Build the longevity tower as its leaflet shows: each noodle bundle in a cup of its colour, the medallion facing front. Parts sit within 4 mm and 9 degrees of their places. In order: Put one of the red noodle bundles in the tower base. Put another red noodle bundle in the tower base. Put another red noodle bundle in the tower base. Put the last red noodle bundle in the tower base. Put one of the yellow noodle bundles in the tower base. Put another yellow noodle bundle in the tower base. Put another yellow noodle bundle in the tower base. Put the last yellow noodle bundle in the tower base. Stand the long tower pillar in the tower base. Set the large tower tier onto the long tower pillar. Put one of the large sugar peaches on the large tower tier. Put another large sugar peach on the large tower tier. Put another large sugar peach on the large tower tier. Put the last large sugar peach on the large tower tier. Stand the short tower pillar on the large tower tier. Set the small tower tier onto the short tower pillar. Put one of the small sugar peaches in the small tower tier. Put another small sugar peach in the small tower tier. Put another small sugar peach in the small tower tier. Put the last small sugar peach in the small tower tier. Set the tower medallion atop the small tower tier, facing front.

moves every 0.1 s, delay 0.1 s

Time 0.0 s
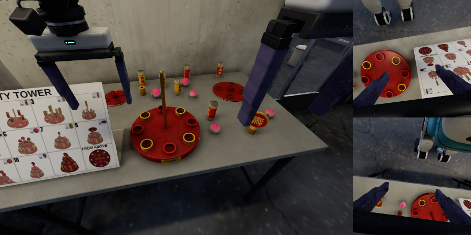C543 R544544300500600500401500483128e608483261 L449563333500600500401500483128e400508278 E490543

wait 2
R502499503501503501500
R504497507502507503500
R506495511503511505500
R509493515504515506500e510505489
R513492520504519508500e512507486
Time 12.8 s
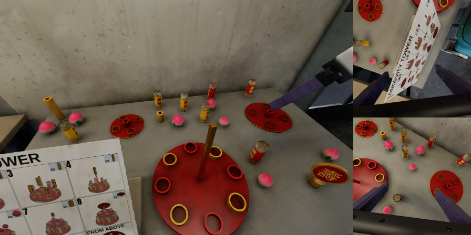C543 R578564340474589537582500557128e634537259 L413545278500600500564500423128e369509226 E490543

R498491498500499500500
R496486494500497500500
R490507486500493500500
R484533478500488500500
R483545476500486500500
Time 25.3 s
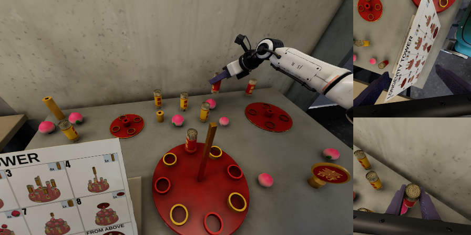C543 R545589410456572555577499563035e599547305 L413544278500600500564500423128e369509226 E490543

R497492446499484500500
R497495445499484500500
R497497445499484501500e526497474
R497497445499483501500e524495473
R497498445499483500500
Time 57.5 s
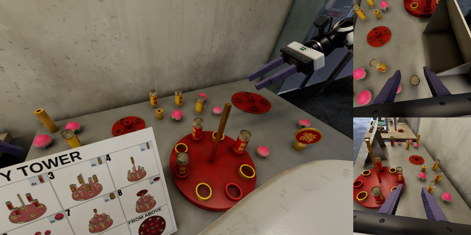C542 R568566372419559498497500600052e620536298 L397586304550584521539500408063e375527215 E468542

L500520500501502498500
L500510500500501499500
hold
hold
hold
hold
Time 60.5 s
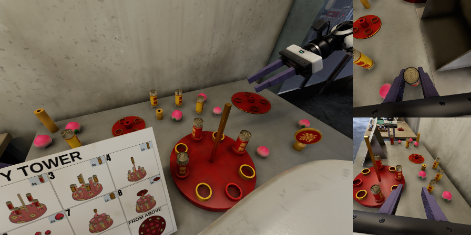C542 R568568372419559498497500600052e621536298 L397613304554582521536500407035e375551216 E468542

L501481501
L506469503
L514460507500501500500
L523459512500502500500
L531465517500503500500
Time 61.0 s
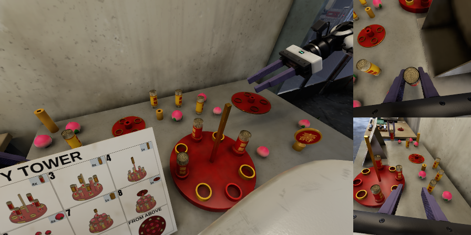C542 R568568372419559498497500600052e621536298 L402598306553582520535501406035e375549217 E468542

L538473520
L541478523500502500500
L543483523
L544487524500502499500
L544489524
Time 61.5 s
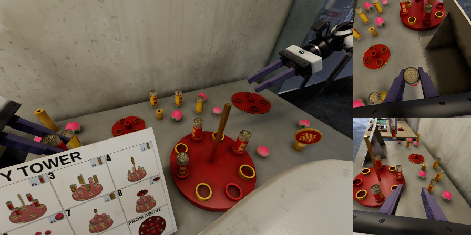C542 R568568372419559498497500600052e621536298 L424585318554582518531500405035e379544231 E468542

L544490524501502500500
L545490523
L545490522500501500500
L545490520500502500500
L547490517
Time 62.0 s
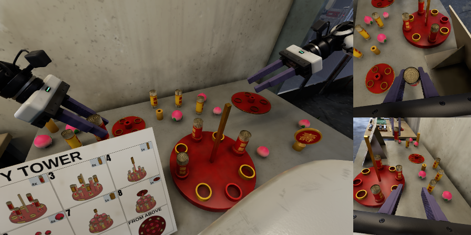C542 R568568372419559498497500600052e621536298 L449579330555582515527499404035e390541248 E468542

L549490512501501500500
L550489507501502500500
L550489502500502499500
L549489497500502499500
L549489491
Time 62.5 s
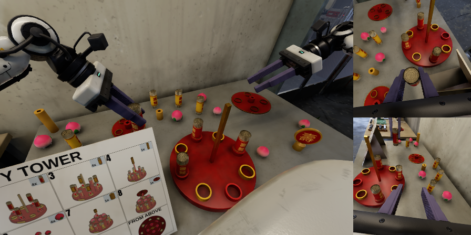C542 R568568372419559498497500600052e621536298 L477574334555582513524500403035e403537260 E468542

L548489486501502500500
L547489482500502500500e515488508
L546489478500502499500e513486506
L544490475500502499500e514490507
L543490474500502500500e514491506
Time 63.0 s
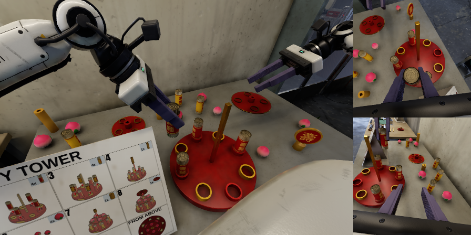C542 R568568372419559498497500600052e620536298 L503568325556582512521500402035e412530265 E468542

L543491474500502500500e518487507
L544493473500502499500e519484506
L543497473500502499500e520487506
L543503474500502500500e523492507
L541513475500502500500e522498507
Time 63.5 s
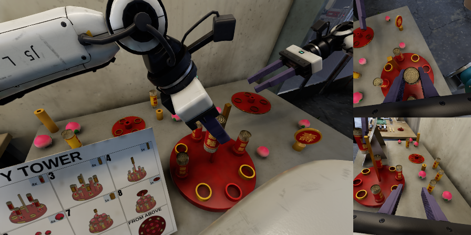C542 R568568372419559498497500600052e621536298 L527565310556582510517500401035e422523269 E468542

L537524477500502499500e520504507
L529534482500502499500
L521542487500502500500
L513543491500502500500
L507539495
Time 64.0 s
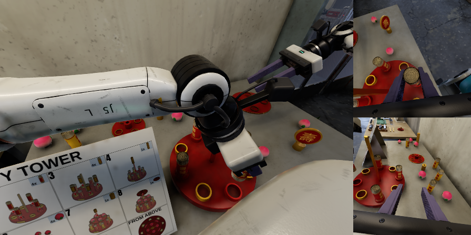C542 R568568372419559498497500600052e620536298 L544582299556582508513500401035e433526273 E468542

L502532498500501500500e502522503
L501524499500501500500
L500515500
hold
hold
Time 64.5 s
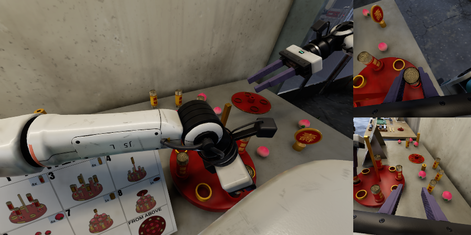C542 R568568372419559498497500600052e620536298 L545596298557582507512500401035e435536274 E468542

hold
hold
L500504499
L500508498
L501510498
L500511500
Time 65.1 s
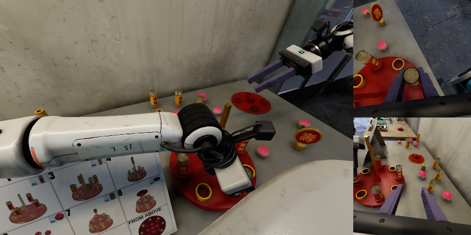C542 R568568372419559498497500600052e621536298 L545598298557582507512500401035e435537274 E468542

L500512500
L500511500
L500509500
L500506500
hold
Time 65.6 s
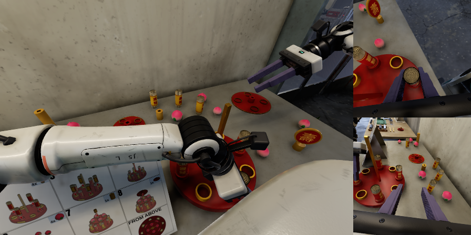C542 R568568372419559498497500600052e621536298 L546604298557582507512500401035e435540274 E468542

hold
L499500500
hold
hold
hold
L500500500500500500517
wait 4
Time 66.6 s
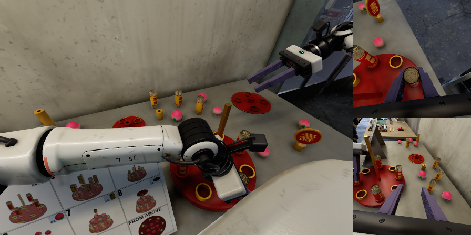C542 R568568372419559498497500600052e621536298 L545605298557582507512500401038e435540274 E468542

hold
hold
hold
R498489501 L500487500
R494481504500501499500 L499473500501499500500
R480491514500504496500 L493460498501496500500
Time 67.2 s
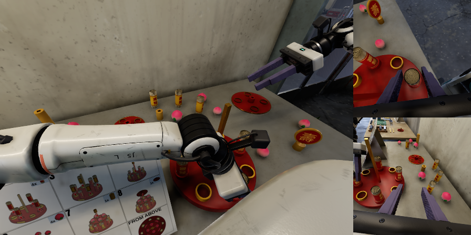C542 R568565372419559498498500600052e620536299 L545601298557582507512500401052e435539274 E468542

R466505523500506494500 L487453496500493499500
R460513527500507493500 L477455492499492499500
R460515527500508492511 L467461489499492500500
R461515527500507492500 L459470485500492500500
R461515527500507493500 L454478483500492500500
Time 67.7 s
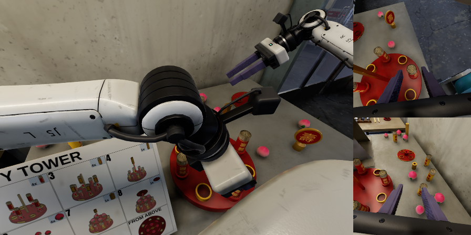C542 R549569385428569507509500600052e614539308 L533577294556582516526501403052e424525270 E468542

R461515527499508493500 L451485483499492500500
R461515526499508493500 L450490482499492501500
R461516526499508493500 L450493481499492501500
R462516526499508492500e467501524 L449495481499492500500
R462517526499508492500e462499525 L448496482499492500500
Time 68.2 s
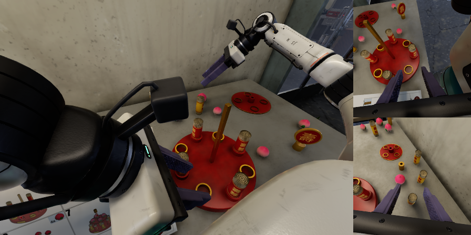C542 R527578400440578514523501597063e599544323 L505570284552581525541501409052e399520253 E468542

R462516527499507493500e458498523 L448496481499493501500
R463518526498507493500 L449496481499493501500
R464518525498508493500 L449496482499492500500e470510440
R468517522499507493500 L448496481499492500500e476511435
R475516518499506494500 L448495481499492500500e482514432
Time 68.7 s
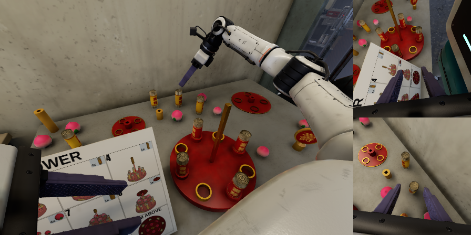C542 R506587414453587517536501593063e574542336 L476567274548581532555501416052e378524224 E468542

R485516512 L449496481499492501500e490514433
R493515507500502498500 L449496481499492501500e497514432
R499510503 L449495481499492500500e504515431
L448496481499492500500
L447496482499492500500
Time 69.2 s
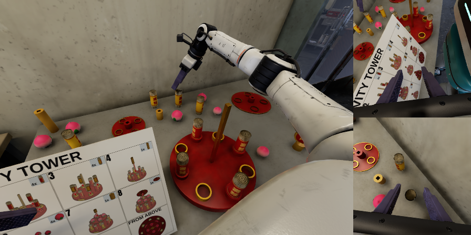C542 R500594419458589518540500591063e559542338 L448564264543581540568501426052e374532185 E468542

L448495481499492500500
L448495481499492501500
L447496481499492501500
L447497481499492500500
L447498481499492500500
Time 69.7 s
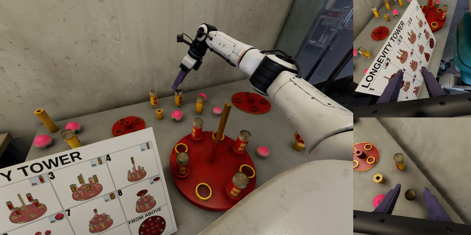C542 R500594419458589518540500591063e559542338 L419561253536581546578500438052e384538157 E468542

L447502482499492501500e513505482
L448506482499492501500e513505484
L456512485500493500500e512504485
Re499500500 L467518488499494500500e511503488
L480521493499496501500e509501491
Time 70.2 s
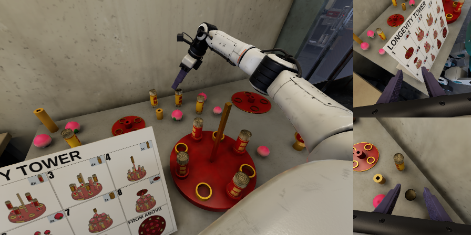C542 R500593419458589518540500591063e559542339 L393564244530581550586500449052e393540146 E468542

L492519498500497501500e508500493
L498511500e504501496
L500503500
hold
hold
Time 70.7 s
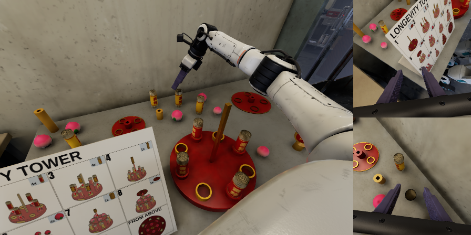C542 R500594419458589518540500591063e559543338 L389571243527582551588500453052e396541142 E468542

R500513500
R500526500
R500533500500501500500
R500533500
R501528500
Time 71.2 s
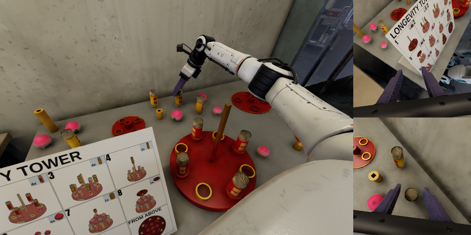C542 R500605419459589519541500591063e560547338 L389571243527582551588500453052e396541142 E468542

R500520500500500500460
R500512500500500500460
R499505500500500500460
R499501500500500500460
R500500500500500500463
